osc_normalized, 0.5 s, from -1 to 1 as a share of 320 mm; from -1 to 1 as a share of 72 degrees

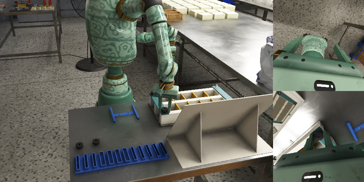R 123 -694 889, 0 1 -100, -89 46 0, 31. L 411 13 836, 0 0 -100, 0 -100 0, 110. Base. Camera -263 -1676 1545, 22 86 -47, 97 -24 1

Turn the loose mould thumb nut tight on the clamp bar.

[0.001, -0.001, -0.001, -0.007, 0.006, -0.829, 0.62, 0.000, 0.000, 0.000, 0.000, 0.000, 0.000, -1.00, 0.000, 0.000, 0.000]
